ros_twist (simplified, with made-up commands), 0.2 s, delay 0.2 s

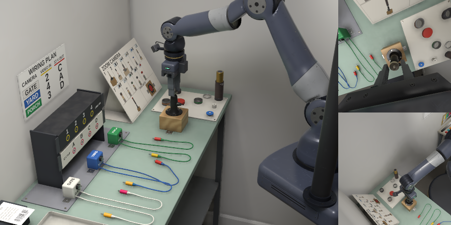R 564 179 139, 0 0 -100, 50 -87 1, 35. Camera -671 1115 912, 70 -52 -49, -60 -80 0

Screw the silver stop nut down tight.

twist: {linear: {x: 0.001, y: -0.001, z: 0.000}, angular: {x: -0.01, y: 0.01, z: 2.07}}
gripper: {position: 0.035}
